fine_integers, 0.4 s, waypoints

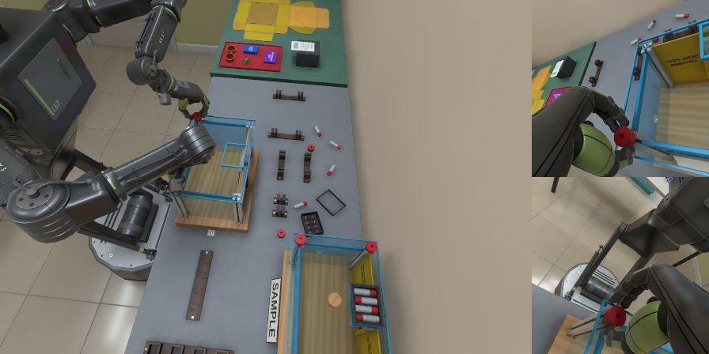R 419 -181 213, 0 0 -100, -100 9 0, 33, tips 15 22 124, 24 70 125, 6 71 126, -10 40 66, -22 39 60. L 423 96 214, 0 1 -100, -82 -57 0, 24, tips 16 -30 123, 23 -68 125, 6 -68 124, -10 -40 64, -21 -39 57. Base. Camera 701 -570 892, -3 55 -83, 100 9 3
41861,-18139,21335,21126,-23235,-88,3301,1511,2239,12444,2370,7003,12524,619,7078,12577,-974,4040,6616,-2155,3928,6004,42302,9572,21423,-27777,14550,52,2355,1554,-2969,12293,2314,-6821,12484,611,-6829,12406,-989,-3991,6378,-2122,-3950,5735,0,0,0

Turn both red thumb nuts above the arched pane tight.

42022,-18146,21310,21019,-23323,-108,2163,1510,2848,12464,2370,6503,12524,619,6478,12577,-975,4043,6623,-2138,3930,6016,42354,9634,21421,-27718,14664,71,2619,1515,-2367,12505,2338,-6380,12558,614,-6589,12566,-994,-3997,6643,-2150,-3903,5998,-1,2,4
